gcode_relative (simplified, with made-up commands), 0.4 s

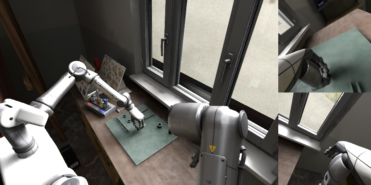R 455 -482 1223, 0 1 -100, 88 -48 0, 104, tips 9 -10 133, 25 112 135, 7 113 135, -11 113 131. L 637 63 816, 0 0 -100, -23 97 0, 12, tips 16 -37 134, 25 -65 135, 6 -65 135, -11 -44 63. Base. Camera 101 -566 1690, 55 61 -57, 71 -70 -5

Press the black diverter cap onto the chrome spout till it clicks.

T2 G91 G1 X-6.2 Y57.0 Z31.9 A0.1 B0.0 C4.8 S0.0
T2 M100 (ring) 0.0 -0.5 -1.0
